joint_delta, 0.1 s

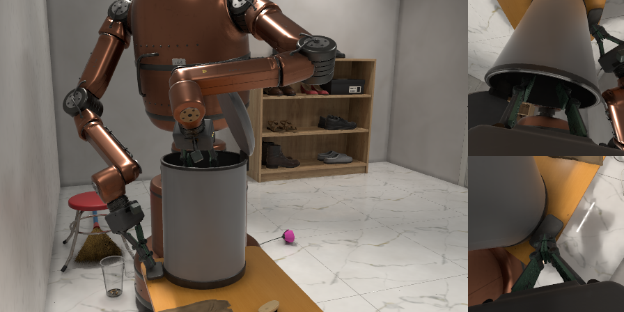R joints 44 13 -77 67 60 -44 149, 456 92 336, -11 45 -89, 99 -1 -13, 0. L joints 47 59 -54 107 104 -95 71, 400 241 626, -63 -23 -74, 32 -95 1, 54. Torso joints 248. Camera 1432 834 918, -88 -42 -21, -43 90 1

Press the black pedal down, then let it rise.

R499496499491500505495501 L515509509498516485499500
